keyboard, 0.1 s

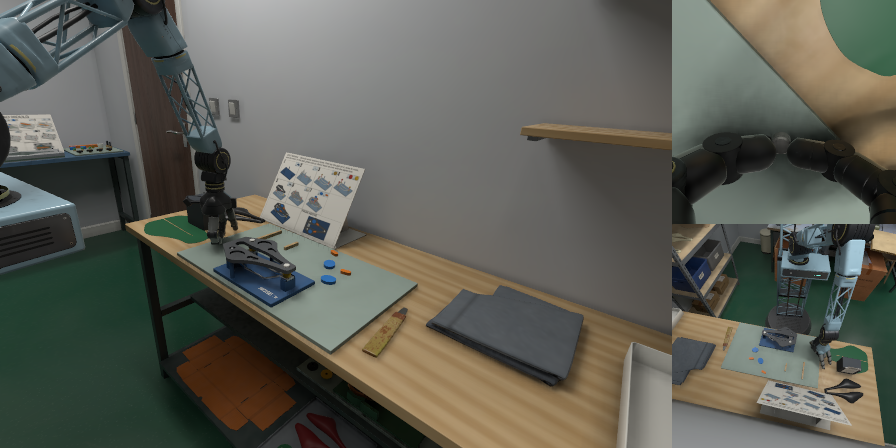R -379 491 1083, 0 100 -1, -6 1 100, 7, tips 0 -18 158, 30 115 165, 0 12 160, -30 115 166. Base. Camera 514, 1 36 93, 100 -4 0

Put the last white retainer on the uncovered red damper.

> d3 r9 s5 x7 index 0 -3 2 ring 0 -1 1
